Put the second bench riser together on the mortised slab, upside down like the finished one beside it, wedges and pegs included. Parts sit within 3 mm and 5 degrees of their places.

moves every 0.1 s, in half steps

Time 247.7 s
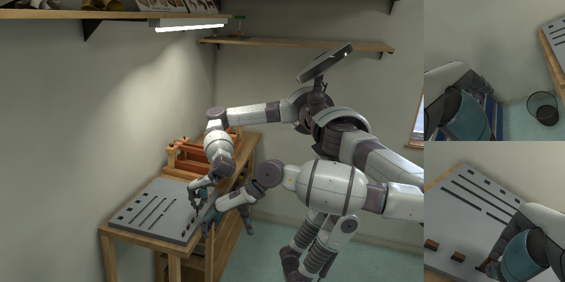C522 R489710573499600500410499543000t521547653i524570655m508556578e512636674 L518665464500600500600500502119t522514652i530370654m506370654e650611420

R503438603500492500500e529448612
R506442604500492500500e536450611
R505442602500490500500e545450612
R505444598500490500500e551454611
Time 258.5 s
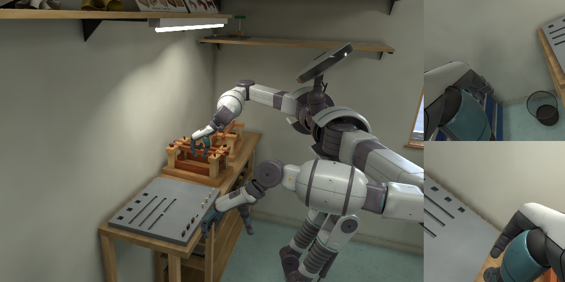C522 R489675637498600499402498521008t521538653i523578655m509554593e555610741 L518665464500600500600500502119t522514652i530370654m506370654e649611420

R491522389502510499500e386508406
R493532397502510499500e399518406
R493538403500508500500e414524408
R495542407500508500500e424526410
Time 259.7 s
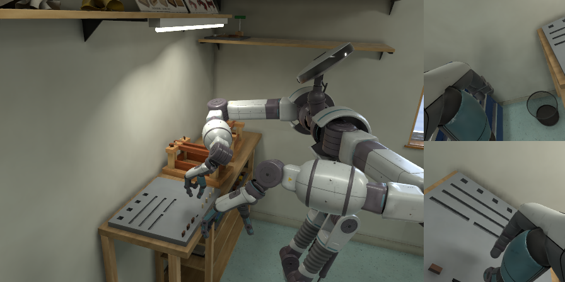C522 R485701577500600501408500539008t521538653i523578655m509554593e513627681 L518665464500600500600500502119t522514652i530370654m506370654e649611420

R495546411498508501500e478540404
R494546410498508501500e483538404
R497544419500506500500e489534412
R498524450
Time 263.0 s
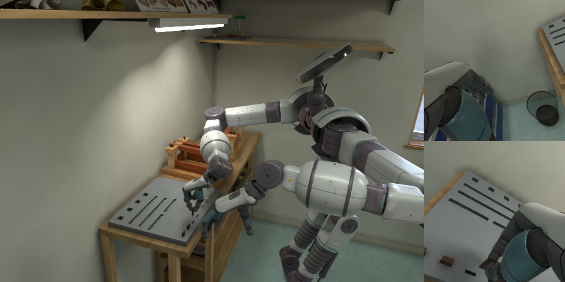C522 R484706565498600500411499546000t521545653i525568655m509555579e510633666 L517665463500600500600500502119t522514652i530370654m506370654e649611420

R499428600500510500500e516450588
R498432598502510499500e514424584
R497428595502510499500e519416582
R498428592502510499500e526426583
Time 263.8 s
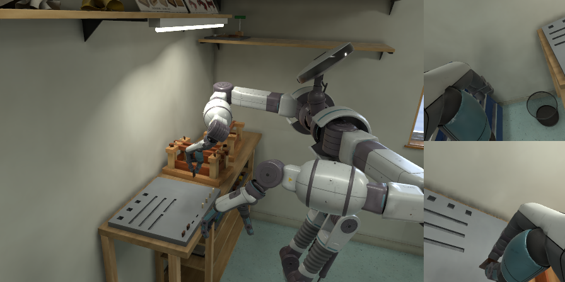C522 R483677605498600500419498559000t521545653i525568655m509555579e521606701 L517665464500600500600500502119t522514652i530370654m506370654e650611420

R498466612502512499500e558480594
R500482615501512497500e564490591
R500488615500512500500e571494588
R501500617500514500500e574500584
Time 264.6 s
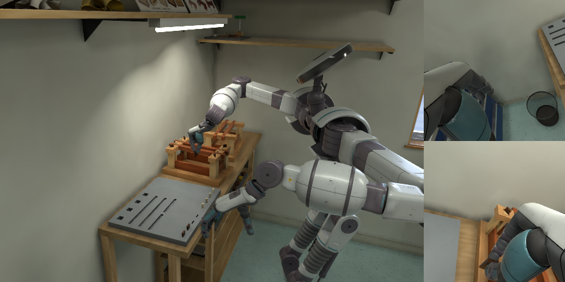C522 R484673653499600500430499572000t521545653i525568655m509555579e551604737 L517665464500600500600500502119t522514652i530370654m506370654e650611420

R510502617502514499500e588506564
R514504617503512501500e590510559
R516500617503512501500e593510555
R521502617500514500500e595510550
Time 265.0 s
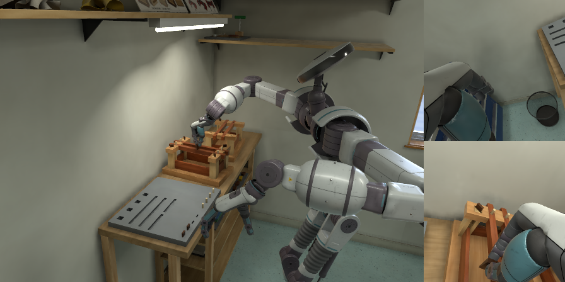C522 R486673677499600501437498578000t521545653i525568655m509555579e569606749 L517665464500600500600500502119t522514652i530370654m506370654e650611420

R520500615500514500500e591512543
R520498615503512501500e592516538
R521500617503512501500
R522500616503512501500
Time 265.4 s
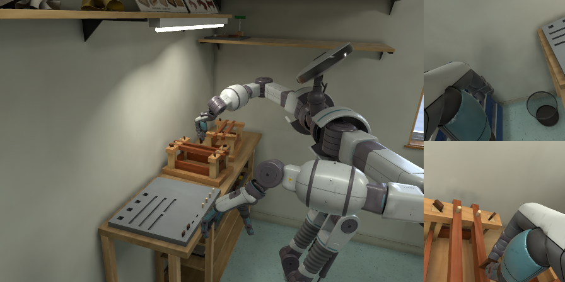C522 R490673698499600501444498582000t521545653i525568655m509555579e589609757 L518665464500600500600500502119t522514652i530370654m506370654e650611420

R522500616500514500500
R524500615500514500500
R524500615503512501500
R524500615503512501500
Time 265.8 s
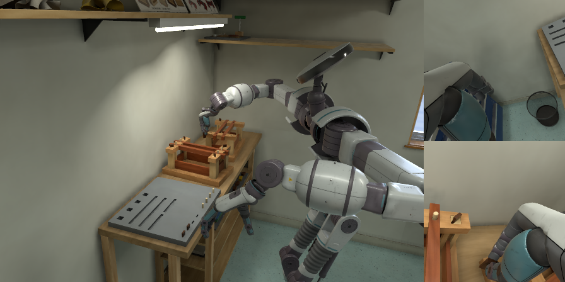C522 R495673725499600501452498588000t521545653i525568655m509555579e606611762 L518665464500600500600500502119t522514652i530370654m506370654e650611420

R524500615502512499500
R526500614500514500500
R524502610503512501500
R521510594503510501500
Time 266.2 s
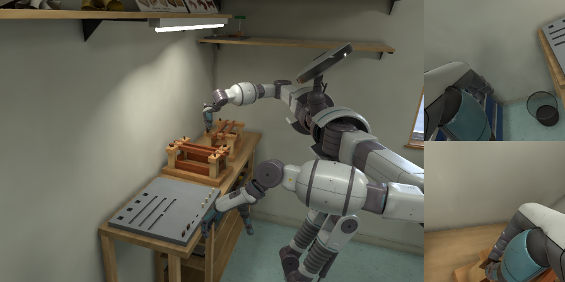C522 R500673748500600502460498592000t521545653i525568655m509555579e619613763 L518665464500600500600500502119t522514652i530370654m506370654e650611420

R518520574502508499500
R509518542
R502510514501502502500
R498504501
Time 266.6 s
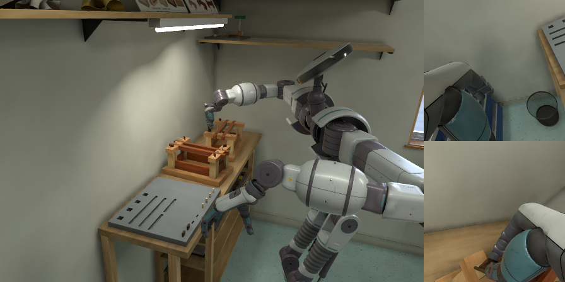C522 R502676759500600502464498593000t521545653i525568655m509555579e624613763 L518665464500600500600500502119t522514652i530370654m506370654e650611420

R499502498
Rt502509497
hold
hold
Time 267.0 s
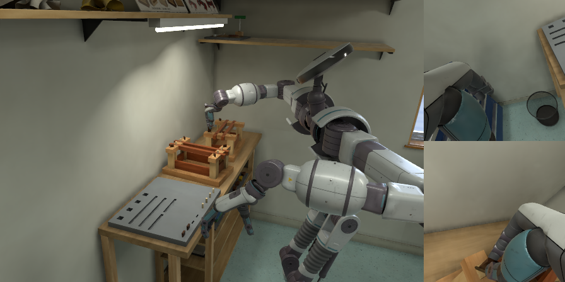C522 R502677758499600502464498593000t521545653i525568655m509555579e624613763 L518665464500600500600500502119t522514652i530370654m506370654e650611420

R499504498
R499506498502500499500
R499510498
R499510498
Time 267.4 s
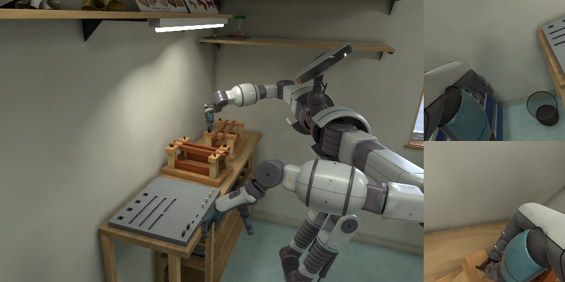C522 R502678758500600503464497593000t521545653i525568655m509555579e623613763 L518665464500600500600500502119t522514652i530370654m506370654e650611420

R500508500
hold
hold
hold
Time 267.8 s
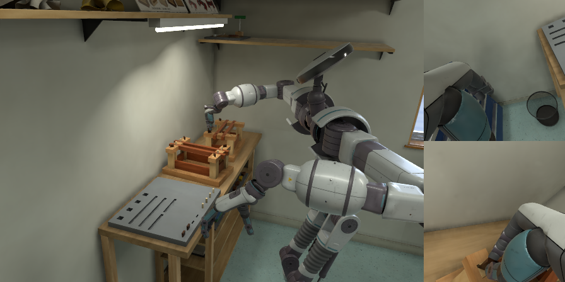C522 R502679758500600503464497593000t521545653i525568655m509555579e623613763 L518665464500600500600500502119t522514652i530370654m506370654e650611420

R500508500
R500516500t501506498i501493498
R502520499t500502499i500498499
R500518500501500502500t500499500i500501500
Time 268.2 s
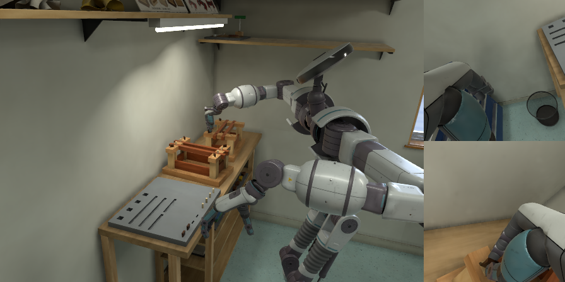C522 R502682758500600503464497593000t521545653i524569655m509555579e623613763 L517665464500600500600500502119t522514652i530370654m506370654e650611420

R500512500
Rt500499500i500501500
hold
Rt500497500i499503500
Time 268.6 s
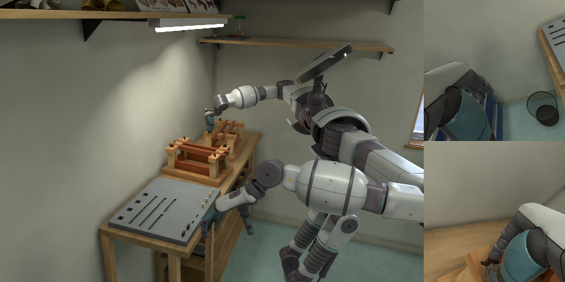C522 R502683758499600504464496593000t521543653i524570655m509555579e623613763 L518665464500600500600500502119t522514652i530370654m506370654e650611420

Rt500495500i499507500m500499503
Ri499506500m500497505
Rm500499509
Rt501500501m500500505
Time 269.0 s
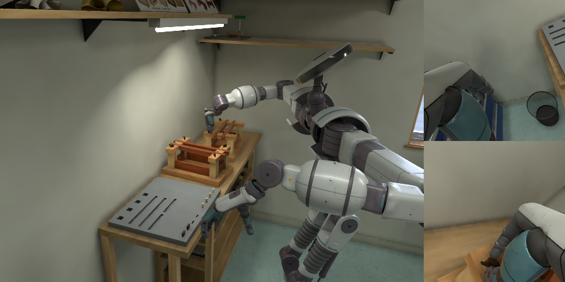C522 R502683758499600504464496593006t521539653i523577655m509553586e623613763 L518665464500600500600500502119t522514652i530370654m506370654e650611420

R499494498t501499501i500502500m500500504
R498470487m500500503
R495448471500498500500t500499500
R488458439500494500500m500500503
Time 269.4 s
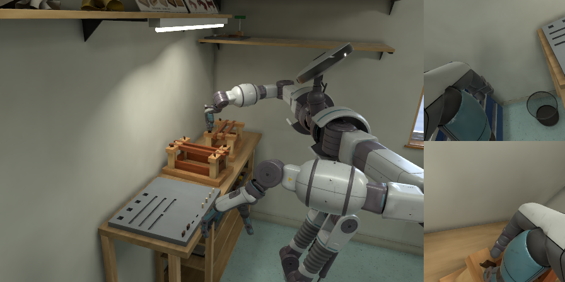C522 R502677756499600503464496593008t522538654i524578655m509553589e622613763 L517665464500600500600500502119t522514652i530370654m506370654e650611420

R484482406499490498500m500500503
R479498388499488498500
R477500387499488498500m500501502
R477502387499488498500e431492495
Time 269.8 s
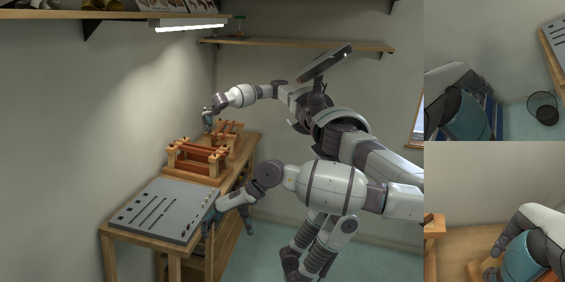C522 R498675732499600503456496590008t522538653i524579655m509554593e613612763 L517665464500600500600500502119t522514652i530370654m506370654e649611420

R479502386499488498500e429488492
R478498384498488501500e422486486
R478502384497488499500e415490481
R477500387497488499500e417490480
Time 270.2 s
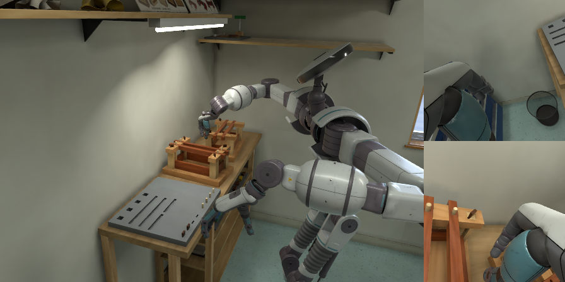C522 R493675709498600503448497586008t522538653i524579655m509554593e597610760 L518665464500600500600500502119t522514652i530370654m506370654e649611420

R479500386499488498500
R479502388499488498500
R479500388497488499500
R479500388498488501500e410490461
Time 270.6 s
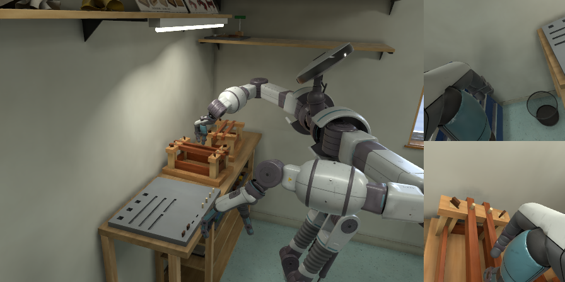C522 R489675686499600502441498581008t522538653i524579655m509554593e578609754 L517665464500600500600500502119t522514652i530370654m506370654e649611420

R481500387500488500500e407488454
R481500387499488498500e406490448
R480500385497488499500e409494444
R481500387498488501500e411496440
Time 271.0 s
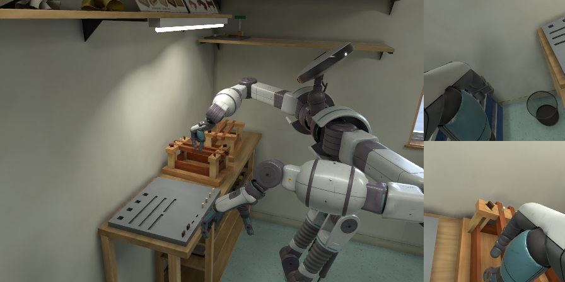C522 R485675662499600502435498576008t522538653i524579655m509554593e559607743 L518665464500600500600500502119t522514652i530370654m506370654e649611420

R481498387500488500500e411494434
R483498386499488498500e413496429
R481498387499488498500e417498424
R481498387498490501500e423498422
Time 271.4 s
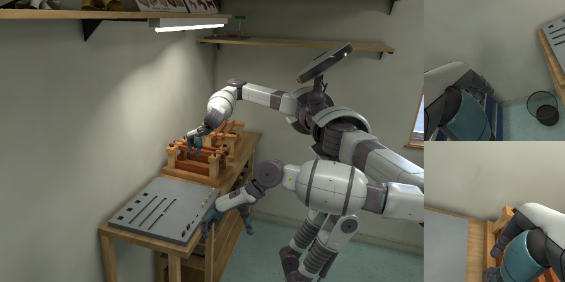C522 R482675639499600502429498570008t522538653i524579655m509554593e541606728 L517665464500600500600500502119t522514652i530370654m506370654e649611420

R483500386498488501500e425498418
R484500388498488501500e431500416
R484500388500488500500e435502416
R485502390498488501500e442502412
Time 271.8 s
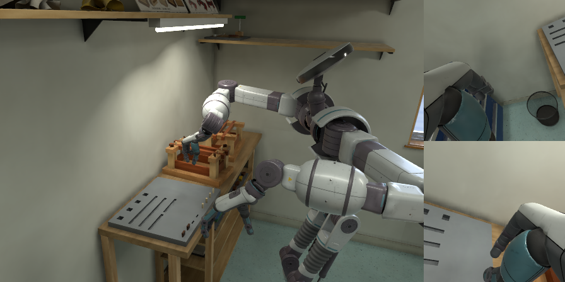C522 R478674616499600502423498564008t522538653i524579655m509554593e526606711 L517665464500600500600500502119t522514652i530370654m506370654e649611420

R489516394499488498500e448508414
R492522400498490501500e454514418
R494530405498490501500e459520420
R500540411498492501500e465526423
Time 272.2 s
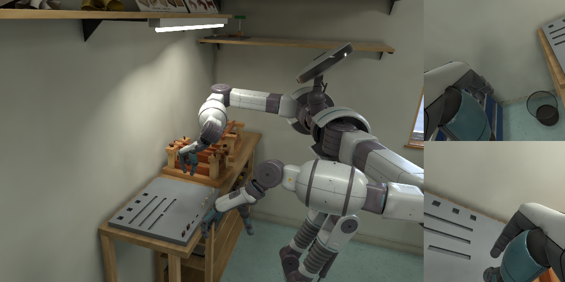C522 R477680595499600501419499558008t522538653i524579655m509554593e516608693 L518665464500600500600500502119t522514652i530370654m506370654e649611420

R503546419498492501500e470528428
R505548422498492501500e475530430
R505552422500492500500e478532431
R504546420500492500500e481530429
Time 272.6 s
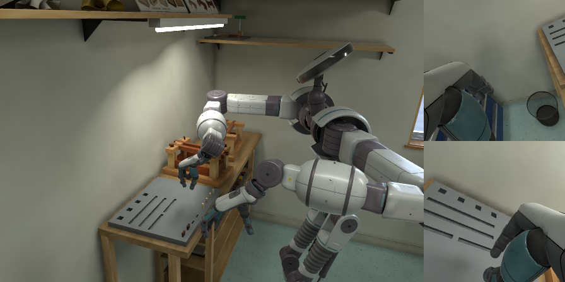C522 R477688581499600501416499554008t522538653i524579655m509554593e511614678 L517665464500600500600500502119t522514652i530370654m506370654e649611420

R507550421500492500500e481532429
R507552421498492501500e485534432
R505550422498492501500e489532430
R505548422498492501500e493530430
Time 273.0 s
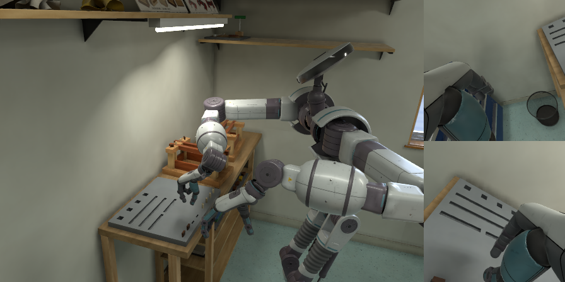C522 R478699564499600501413499549008t522538653i524579655m509554593e507621662 L517665464500600500600500502119t522514652i530370654m506370654e649611420

R506550424498492501500e495532429
R505550422498492501500e497534428
R505546427498494501500e498532432
R504530454498496501500
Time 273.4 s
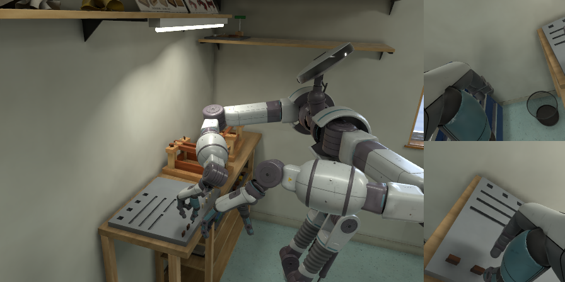C522 R479710547500600501410499544008t522538653i524579655m509554593e507627647 L517665464500600500600500502119t522514652i530370654m506370654e649611420

R503512483
hold
hold
hold
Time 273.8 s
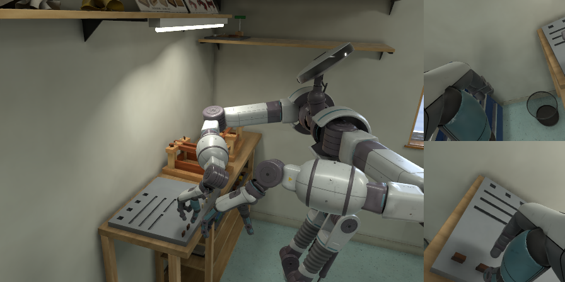C522 R480710547499600500410499544008t522538653i524579655m509554593e507628645 L518665464500600500600500502119t522514652i530370654m506370654e650611420

hold
R497514499
R498528501502500499500t500502500i500498500
R501538502t500506500i501494500
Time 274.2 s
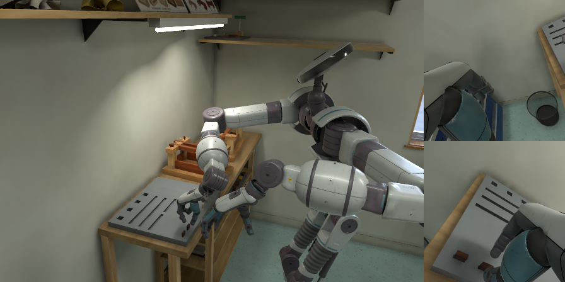C522 R479714547500600501410499544007t522539653i524578655m509554593e507630645 L518665464500600500600500502119t522514652i530370654m506370654e649611420

R501534502
R500524500t500505500i501494500
R500512500t499505500i500494500
Rt499505500i500494500
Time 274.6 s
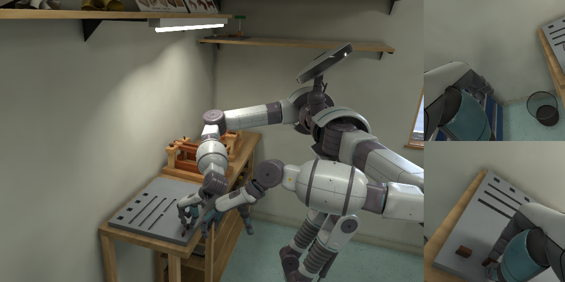C522 R479718547500600501410499544000t522544654i524571655m509554593e507633645 L517665464500600500600500502119t522514652i530370654m506370654e649611420

R500502500t500501500i500496500
Rt501504498i501496498m500500499
Rt502507497i502492497m500500496
Rt502510496i502491496
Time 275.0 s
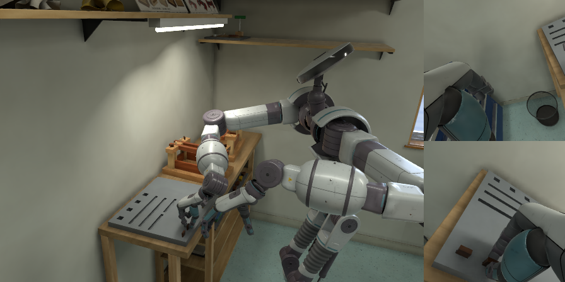C522 R479719547500600501410499544000t521546653i525569655m509554590e508634645 L518665464500600500600500502119t522514652i530370654m506370654e650611420

Rt501509497m500500496
Ri501491497m500500496
R500498500t501509498m500500496e498490501
R500486500m500500496
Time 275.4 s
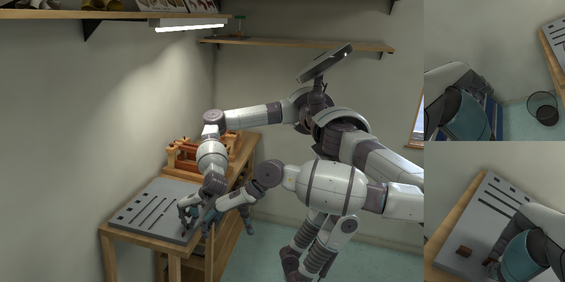C522 R479718547500600501410499544000t521546653i525569655m509554586e507633644 L518665464500600500600500502119t522514652i530370654m506370654e649611420

R500470500
R500462500m500500496
R500466500
R500480500m500500496
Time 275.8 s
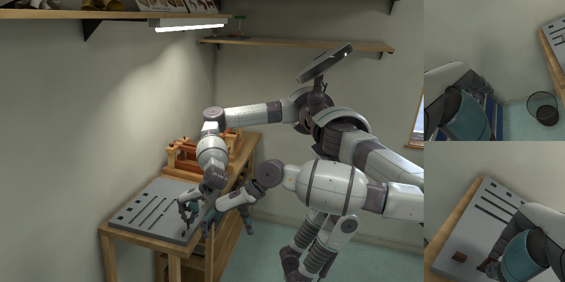C522 R479711547499600501410499544000t521546653i525569655m509554581e507630645 L518665464500600500600500502119t522514652i530370654m506370654e650611420

R500492500
Rm500501498
hold
R501496506500498500500
R505472542500490500500e498470552
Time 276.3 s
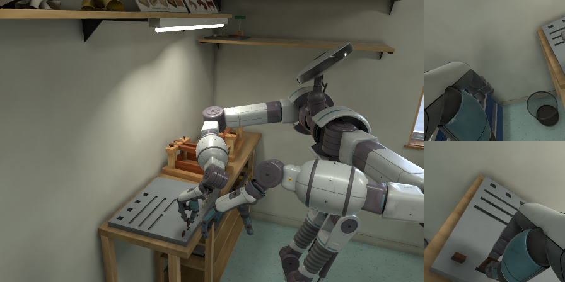C522 R479711547500600501410499544000t521546653i525569655m509555579e507629646 L517665464500600500600500502119t522514652i530370654m506370654e649611420

R509446582500482500500e502448601
R512430608498480501500e510438628
R513430611500478500500e519442633
R513432609500478500500e528442633
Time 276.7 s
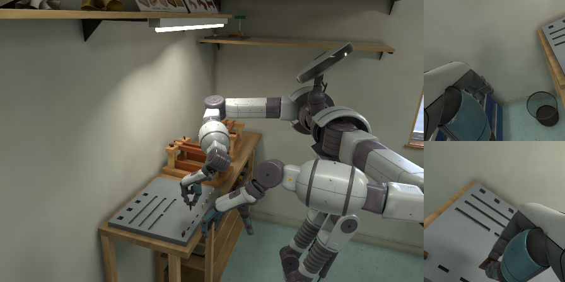C522 R482698566498600500405498531000t521546653i525569655m509555579e508618669 L518665464500600500600500502119t522514652i530370654m506370654e650611420

R514432607502478499500e537444633
R513432605502480499500e547446635
R514430607501480497500e559448632
R512430608499478498500e570450631
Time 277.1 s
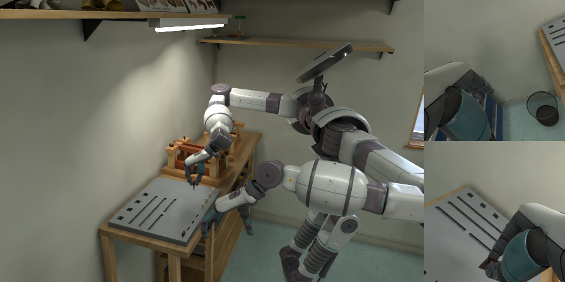C522 R484685587498600501401498516000t521546653i525569655m509555579e518607696 L517665464500600500600500502119t522514652i530370654m506370654e650611420

R513430609500478500500e580454630
R513436609500480500500e589464626
R513434609500482500500t502508498e600470621
R515448615502486499500e608482614
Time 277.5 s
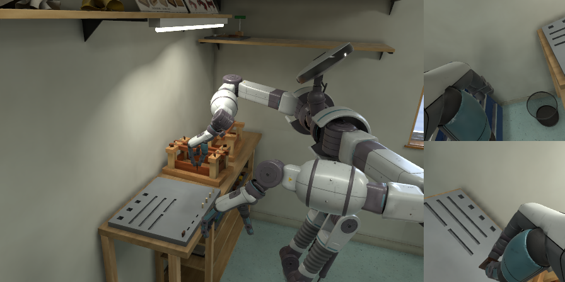C522 R487671610498600500400498501000t521546653i525569655m509555579e536599722 L518665464500600500600500502119t522514652i530370654m506370654e650611420

R517460618502492499500e612496608
R520478624500500500500e616506598
R520492626499506498500e618514590
R519494626500508500500e622518579
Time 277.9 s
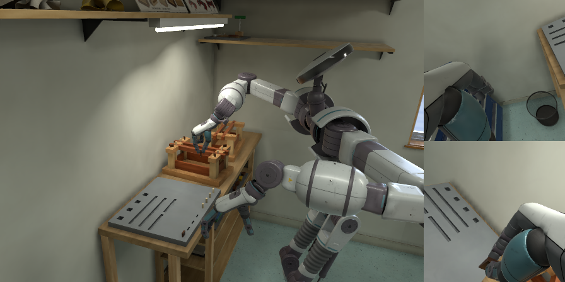C522 R491665635498600500400498499000t521546653i525569655m509555579e560600743 L518665464500600500600500502119t522514652i530370654m506370654e650611420

R519498626500510500500e625520571
R522504625500510500500e628524563
R522502625500510500500
R520500626500510500500
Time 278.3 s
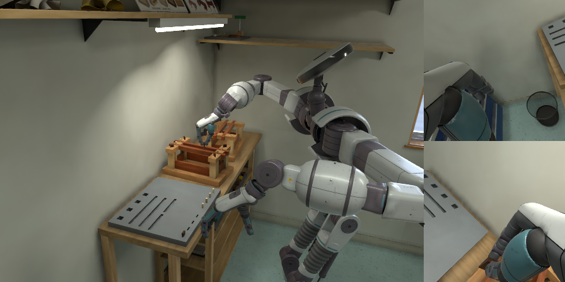C522 R495665660497600500400497506000t521546653i525569655m509555579e586605757 L518665464500600500600500502119t522514652i530370654m506370654e650611420

R523502626502510499500
R527500625502510499500
R530500623500510500500t503509497
R537500622500510500500
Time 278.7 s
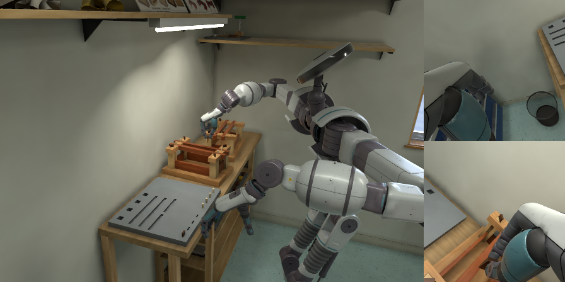C522 R500665686498600500401498513000t521546653i525569655m509555579e613611763 L517665464500600500600500502119t522514652i530370654m506370654e650611420

R542500620501510502500e624530505
R548500619503510501500e620534500
R550500618500510500500e616536491
R549496616500510500500
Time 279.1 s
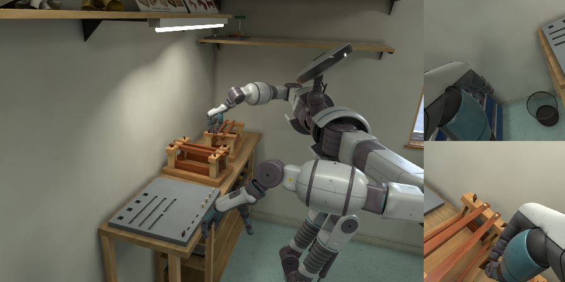C522 R508665708497600500402497519000t522546653i525569655m509555579e638618762 L518665464500600500600500502119t522514652i530370654m506370654e650611420

R552504617502510499500
R549502616500510500500e594524479
R549500616500510500500e589526477
R552502617501514502500e576522474
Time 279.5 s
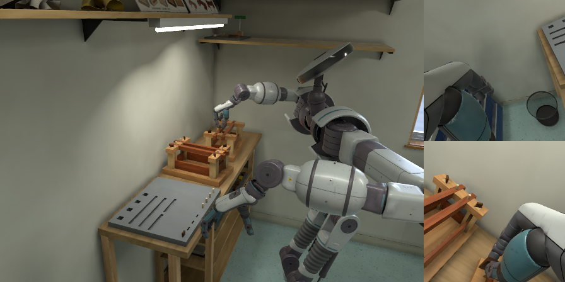C522 R520666735497600499404497526000t522546653i525569655m509555579e658623758 L518665464500600500600500502119t522514652i530370654m506370654e650611420

R552502617503518501500e568516476
R553506614502526499500e560514478
R554508612502532499500e548512479
R554512612502538499500e544510481
